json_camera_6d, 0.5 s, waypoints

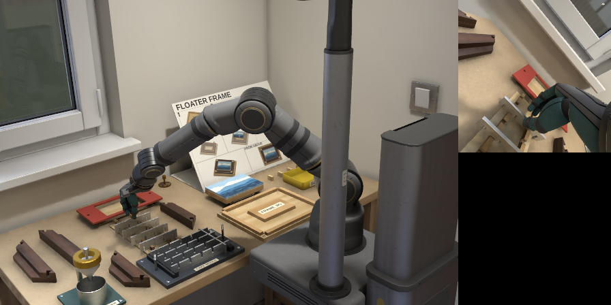R -272 169 1509, 1 92 40, -64 -30 71, 13, tips 12 27 105, 18 52 105, 4 52 106. Base. Camera 749, -4 -93 -36
{"arm": {"position": [-0.272, 0.169, 1.509], "rotation": [-0.769, 0.261, -0.583, -0.639, -0.304, 0.707], "gripper": 0.013, "thumb": [0.012, 0.027, 0.105], "index": [0.018, 0.052, 0.105], "middle": [0.004, 0.052, 0.106]}, "base": [0.000, 0.000, 0.000]}

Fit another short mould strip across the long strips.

{"arm": {"position": [-0.271, 0.183, 1.514], "rotation": [-0.764, 0.257, -0.592, -0.646, -0.306, 0.700], "gripper": 0.013, "thumb": [0.012, 0.027, 0.105], "index": [0.018, 0.052, 0.105], "middle": [0.004, 0.053, 0.105]}, "base": [0.000, 0.000, 0.000]}
